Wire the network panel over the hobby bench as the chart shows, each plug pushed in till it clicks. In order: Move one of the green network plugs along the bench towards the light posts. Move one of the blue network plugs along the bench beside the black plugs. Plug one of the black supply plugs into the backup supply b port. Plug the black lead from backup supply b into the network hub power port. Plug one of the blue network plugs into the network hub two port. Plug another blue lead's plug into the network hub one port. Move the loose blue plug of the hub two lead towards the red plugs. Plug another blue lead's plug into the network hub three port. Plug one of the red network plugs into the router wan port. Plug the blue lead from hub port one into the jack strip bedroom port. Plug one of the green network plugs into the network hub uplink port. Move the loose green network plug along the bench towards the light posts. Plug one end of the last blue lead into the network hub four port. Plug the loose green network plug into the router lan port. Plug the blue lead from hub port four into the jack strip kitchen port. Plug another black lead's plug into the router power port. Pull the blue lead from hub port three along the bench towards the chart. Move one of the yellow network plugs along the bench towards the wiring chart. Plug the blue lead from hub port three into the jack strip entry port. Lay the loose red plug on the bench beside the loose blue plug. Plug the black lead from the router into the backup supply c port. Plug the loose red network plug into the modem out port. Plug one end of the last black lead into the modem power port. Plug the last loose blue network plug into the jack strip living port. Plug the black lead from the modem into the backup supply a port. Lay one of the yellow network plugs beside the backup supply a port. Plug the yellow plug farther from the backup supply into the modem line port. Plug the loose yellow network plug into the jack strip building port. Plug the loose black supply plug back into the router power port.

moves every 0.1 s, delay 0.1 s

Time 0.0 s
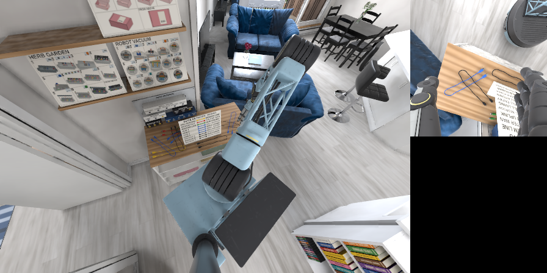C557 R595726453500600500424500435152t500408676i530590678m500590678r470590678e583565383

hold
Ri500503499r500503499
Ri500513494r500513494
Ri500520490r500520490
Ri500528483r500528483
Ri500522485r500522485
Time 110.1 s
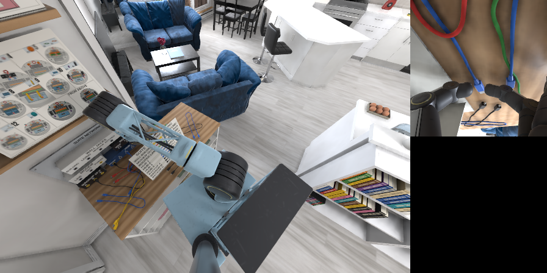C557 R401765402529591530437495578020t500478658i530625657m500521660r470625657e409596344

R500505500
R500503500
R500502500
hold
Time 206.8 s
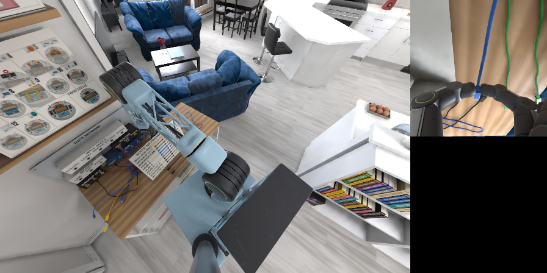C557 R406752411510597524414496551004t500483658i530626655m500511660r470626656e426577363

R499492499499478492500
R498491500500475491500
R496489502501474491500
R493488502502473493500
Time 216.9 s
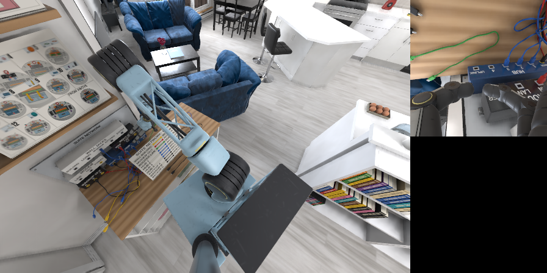C557 R385725417463592511440485422015t500479658i530625657m500518660r470625656e432560356

R540524537514513488500
R540522537511517490500
R540521536509520492500
R536519535506524495500
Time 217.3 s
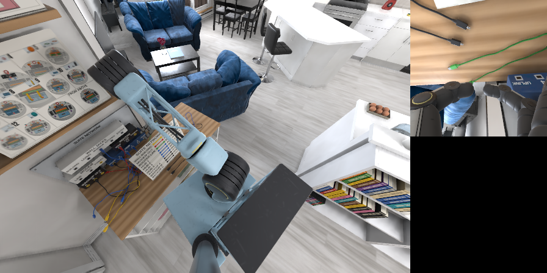C557 R402734433482593532422507438015t500479658i530625657m500518660r470625656e426568356

R531517532503529498500
R525514531502532501500
R519513527501532504500
R509511520501532506500
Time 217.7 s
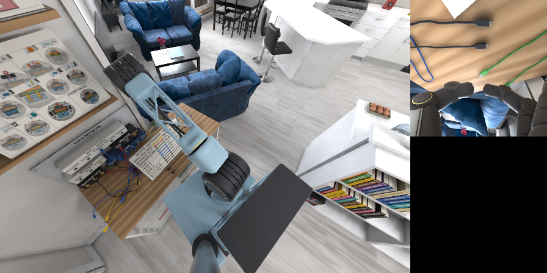C557 R414740446498592539403507478015t500479658i530625657m500518660r470625656e433574369

R504510517501532506500
R498510515501532506500
R492511513502532506500
R485512509502530504500
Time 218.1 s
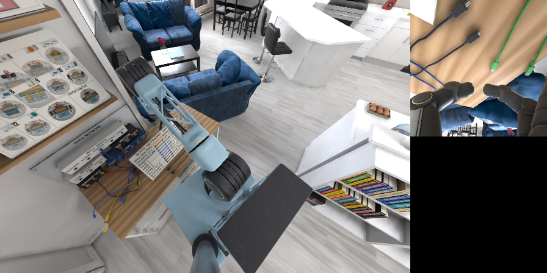C557 R414745453509591539404498528015t500479658i530625657m500518660r470625656e435582375

R478513506502528502500
R478515504501522501500
R480517501501516501500
R485514500501509501500
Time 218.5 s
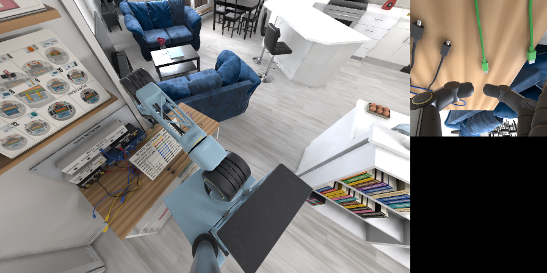C557 R405751455520591535419495559015t500479658i530625657m500518660r470625656e431594376

R490510499500504500500
R495505500
R499502500
hold
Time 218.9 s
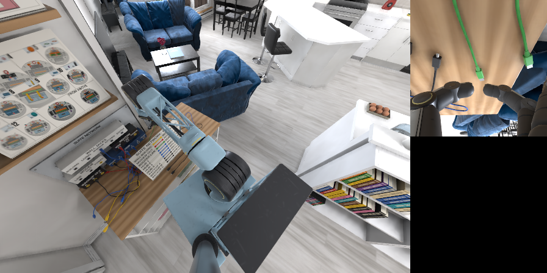C557 R403755455522591535422495562015t500479658i530625657m500518660r470625656e430599376

hold
R500504501502499502500m500501500
R500509502503499504500t500499500
R500515502504499505500
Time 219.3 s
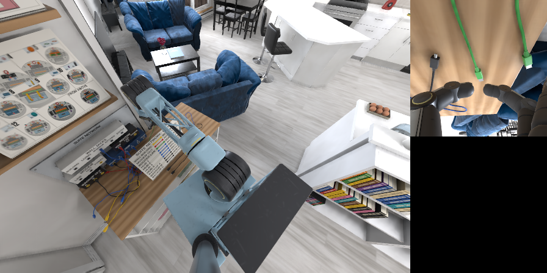C557 R402756455519591537421492561016t500479658i530625657m500519660r470625656e428599375

R501518503504499505500
R501520502503499504500
R501518502502499502500
R500513501
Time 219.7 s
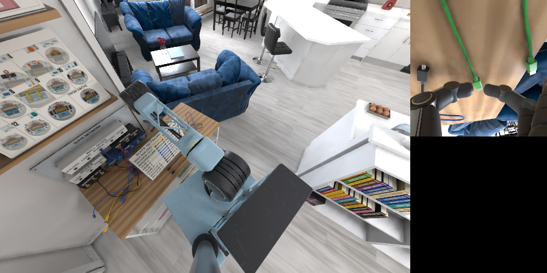C557 R402764457514590541421485560017t500479658i530625657m500519660r470625656e425605373

R501508500
R500504500
R500504500
hold
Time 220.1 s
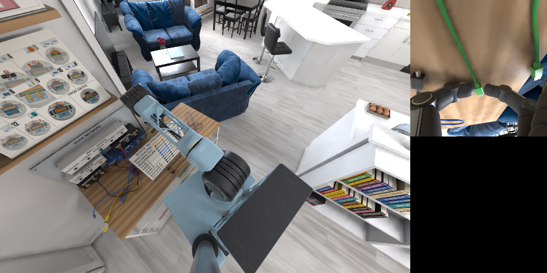C557 R402766457513590541421485559017t500479657i530625657m500519660r470625656e424608373

hold
hold
R498503499t500499502
R496503498
hold
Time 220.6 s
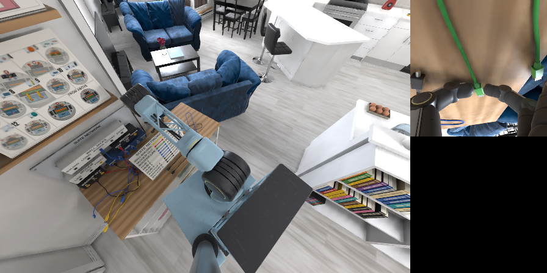C557 R402766457514590541421485559017t500479657i530625657m500519660r470625656e424608373

R498503498t500499503
hold
hold
Rt500500501m500498500
Rt500504501m500495500
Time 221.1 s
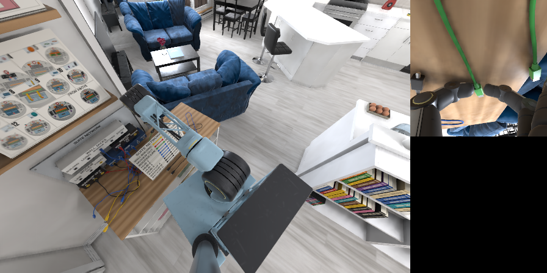C557 R402766457514590541421485559016t500480658i530625657m500519660r470625656e424608373

R500504499t500504500
Rm500495500
R499504500t500498500m500499499
Rt500504498i500498502m500489494r500497502
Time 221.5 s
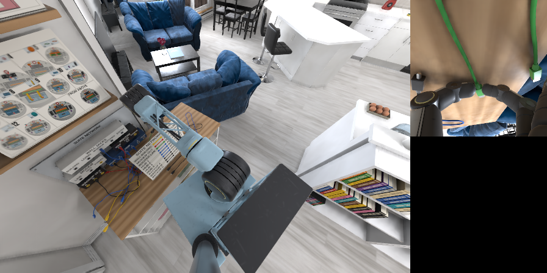C557 R402766456514590541421485559010t500482657i530625657m500516661r470625656e424608373

Rt500510494i500494505m500480488r500494505
Rt500515492i500491508m500475483r500493506
Ri500492507m500477485r500492506
R500503499t500516492i500492506m500476485r500492506
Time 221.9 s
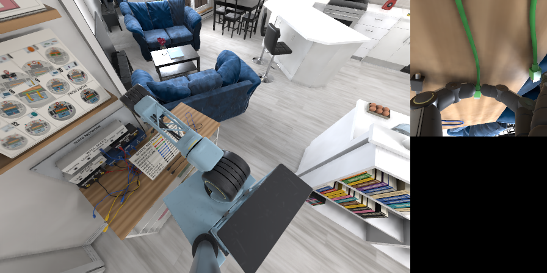C557 R402767456513590541421485559008t500482657i530619662m500513659r470618663e424608373

R500502499t500516491i500491506r500492506
R500503499i500491506m500476484r500492505
R501504499i500493505r500492505
Rm500475483r500492505
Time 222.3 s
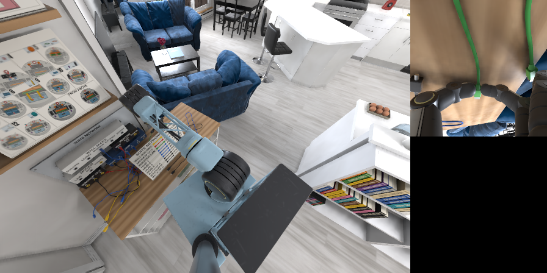C557 R401766457512590542421483559007t500483657i530613666m500514660r470607670e424607372

R502503499r500492505
Rr500492504
R502504499
R502502499
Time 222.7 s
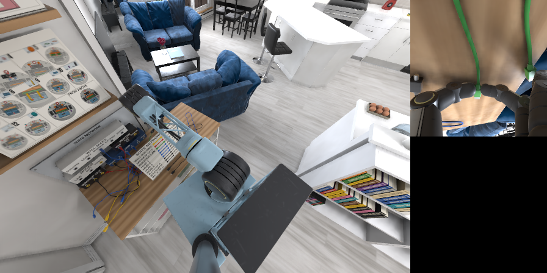C557 R401766457511590542421482559007t500483657i530613667m500514660r470598675e423607372

R502499499r500496501
R502493499
R502487499
R501482500
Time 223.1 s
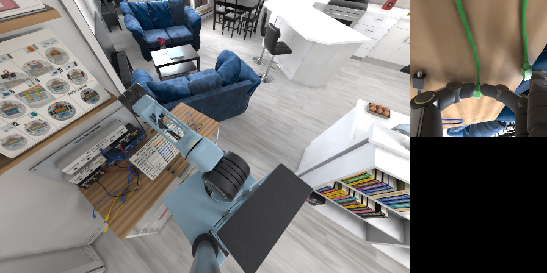C557 R402764456512590542421483559007t500483657i530607671m500513660r470594676e424606372

R500480500t500513492i500501499m500480487r500499501
R499486500t500510494i500500499m500485491r500496502
Rt500507496m500489494
Ri500504497r500499501
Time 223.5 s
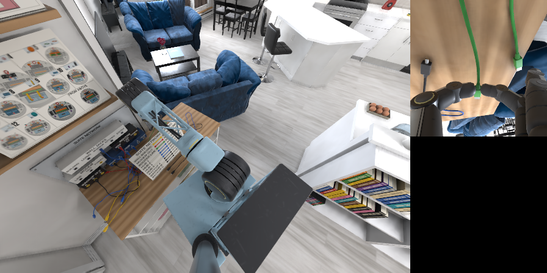C557 R401758456513590541421484559007t500483657i530600675m500513660r470591677e425599372

Ri500507496r500502499
R501500500
R503502499498500499500e508501510
R504504499496501498500
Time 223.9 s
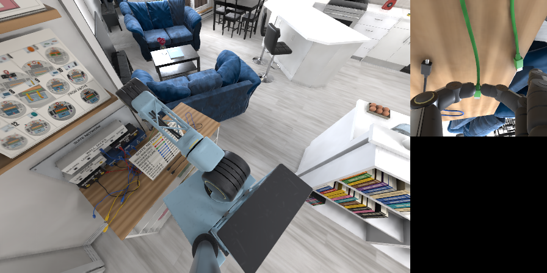C557 R402758456514590541421485559008t500483657i530605672m500513660r470593677e425599372

R505506500495501499500
R503508499496500499500
R502507499
R501505500
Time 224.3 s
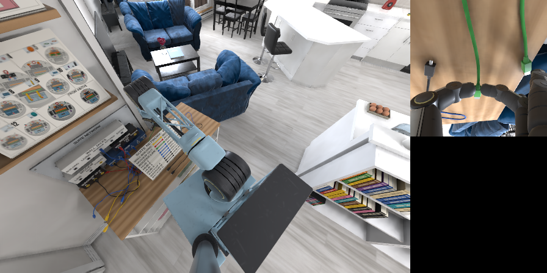C557 R403761455516592536421490560008t500483657i530607671m500513660r470593677e430602378

hold
hold
R505500499t500509495m500486492r500501500
R510500498t500507496m500489494
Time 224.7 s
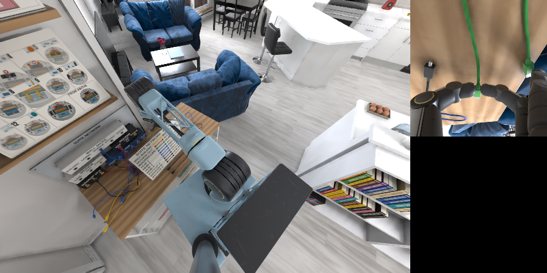C557 R404762455516592536421490560007t500483657i530607671m500513660r470594676e430602378

R519499498
R527500499
R533500500
R533500500
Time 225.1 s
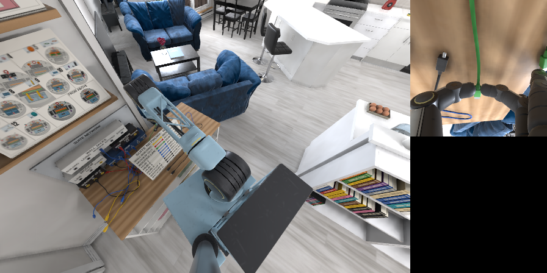C557 R415762455516592536421490560008t500483657i530607671m500513660r470594676e431598378

R533499502
R533500503
R533500504
R530500504
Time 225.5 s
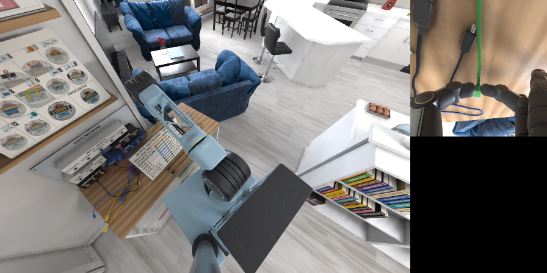C557 R429762456516592536421490560008t500483657i530607671m500513660r470594676e434595380

R522500504
R514499503
R506494501
R502488500
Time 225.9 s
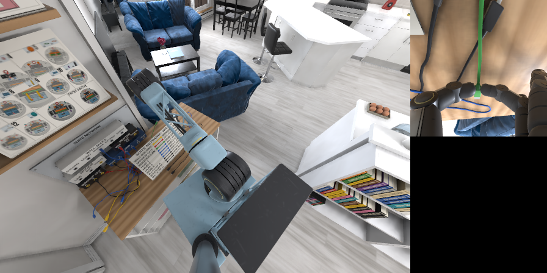C557 R436761457516592536421490560008t500483657i530607671m500513660r470594676e436594381

R500485500
R500486500
R500492500
hold
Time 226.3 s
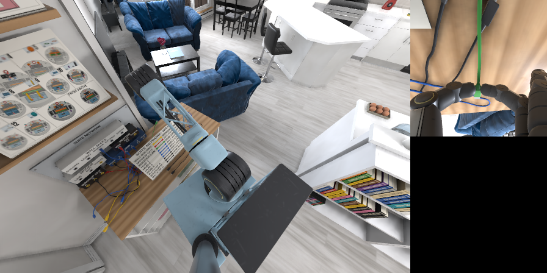C557 R436755457516592536421490560008t500483657i530607671m500513660r470594676e437589380

hold
hold
Ri500506496r500508496
Rr500516491
Ri500506496r500516491
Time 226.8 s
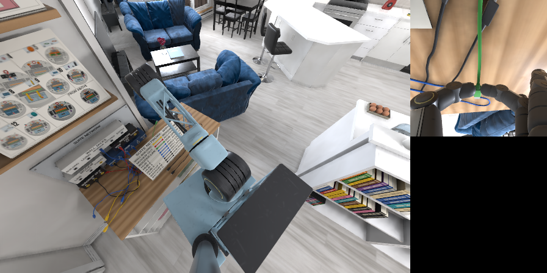C557 R436755457516592536421490560008t500483657i530610669m500513660r470598675e437589380

Ri500506496r500515490
R500499500i500506495r500515489
Ri500506495r500513490
Ri500506495
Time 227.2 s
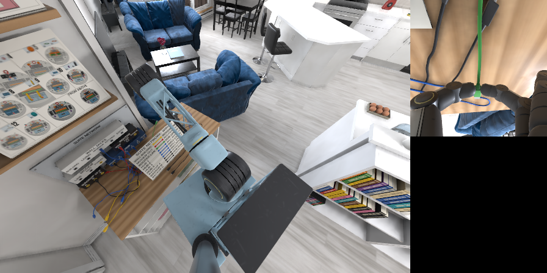C557 R436755457516592536421490560008t500483657i530615665m500513660r470618662e437589380

Rr500506495
hold
hold
R498499500499498500500
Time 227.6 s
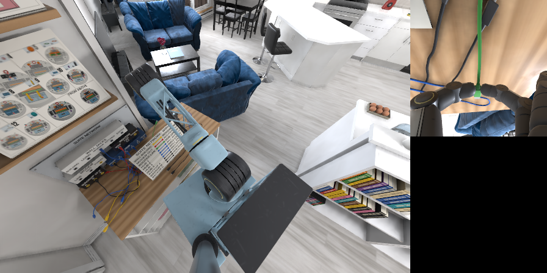C557 R436755457516592536421490560008t500483657i530618663m500513660r470626656e437589380

R495497500498494500500
R490494500497488499500
R486491499497482498500
R481488497497476498500
